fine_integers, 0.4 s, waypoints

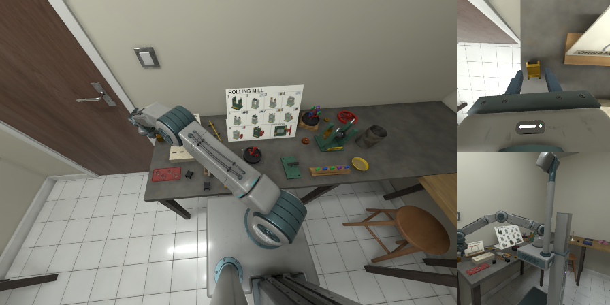R 586 517 854, 30 5 -95, 13 -99 -1, 46. Base. Camera -8 145 1565, 53 -4 -85, -8 -100 0
58608,51704,85419,-30682,-2022,-4777,4584,0,0,0

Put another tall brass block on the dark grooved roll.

59243,51681,83665,-30685,-2023,-4776,4584,-8,0,-4
